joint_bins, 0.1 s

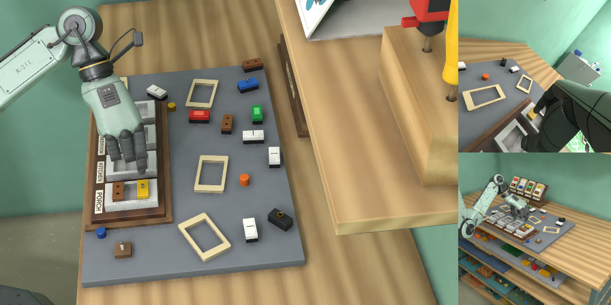R joints -4 4 114 -39 -108 71, 513 -95 103, 6 0 -100, 13 -99 1, 34, tips 19 20 149, 20 93 150, 8 52 88, -13 48 78. Torso joints 686. Camera 460 -1171 1071, 16 72 -68, 96 -26 -5

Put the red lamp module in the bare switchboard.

124 131 125 133 136 115 80 128 128 128 128 128 128 128 128 129 128 128 128 128
